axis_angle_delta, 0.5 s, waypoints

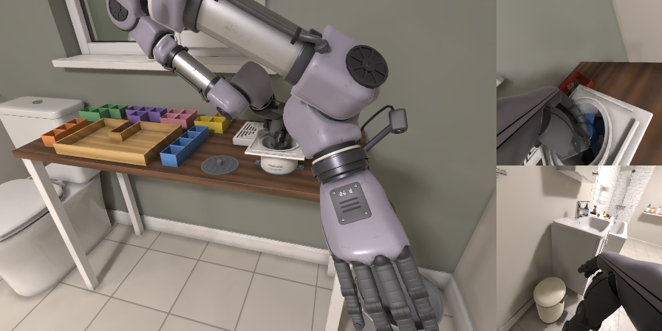R 605 -69 133, 41 15 -90, 35 -94 0, 96, tips 15 -12 123, 26 105 124, 5 106 125, -16 106 122, -40 102 103. L 304 329 67, -1 0 -100, -21 -98 0, 18, tips 15 -29 124, 22 -63 125, 5 -61 125, -12 -41 58, -27 -38 53. Base. Camera 553 -344 427, -40 76 -51, 90 44 -3

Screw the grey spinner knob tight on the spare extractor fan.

right position: 0.0 0.0 0.0; rotation: 0.17 -0.93 0.34 0.1; thumb: 0.0 0.0 0.0
left position: 0.0 -0.1 0.0; rotation: -0.01 -0.01 -1.00 54.9; gripper: 0.4; thumb: 0.1 -1.9 -0.6; index: -0.1 1.0 -0.3; middle: 0.0 1.0 -0.4; ring: 0.0 -0.1 -0.1; little: 0.0 0.0 -0.1
base: 0.0 0.0 0.0
